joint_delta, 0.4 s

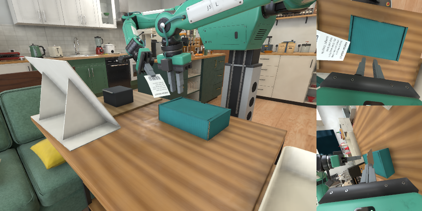R joints 86 50 -113 112 -50 17 30, 533 -72 178, 13 84 -53, -9 -53 -85, 0. L joints 89 28 -104 96 96 -79 72, 550 94 153, -17 -1 -99, -10 100 1, 22. Torso joints 707. Base. Camera 957 504 303, -58 -74 -35, -78 62 -2

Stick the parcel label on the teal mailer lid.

R588370281632669002482500 L501500500501500499501500 T499 B500500500
